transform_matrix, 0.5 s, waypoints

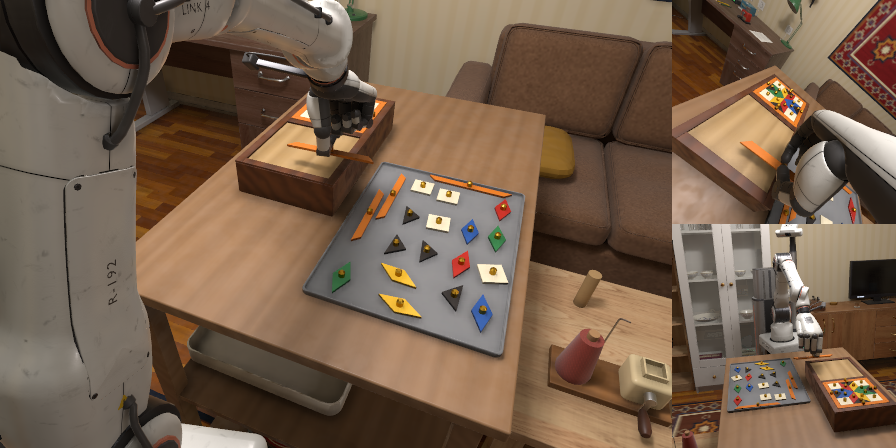R 693 -120 125, 0 -1 -100, 98 -18 0, 0, tips 24 53 155, 26 80 157, 9 62 100, -14 58 89, -30 57 80. Base. Camera -87 -218 578, 77 8 -63, 13 -99 3
matrix: 0.183 0.983 -0.002 0.693 0.983 -0.183 -0.014 -0.120 -0.014 0.001 -1.000 0.125; gripper: 0.000; thumb: 0.024 0.053 0.155; index: 0.026 0.080 0.157; middle: 0.009 0.062 0.100; ring: -0.014 0.058 0.089; little: -0.030 0.057 0.080
base: 0.000 0.000 0.000

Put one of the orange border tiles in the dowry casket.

matrix: 0.181 0.984 -0.005 0.692 0.984 -0.181 -0.006 -0.040 -0.007 -0.004 -1.000 0.114; thumb: 0.025 0.055 0.154; index: 0.026 0.078 0.156; ring: -0.014 0.058 0.090
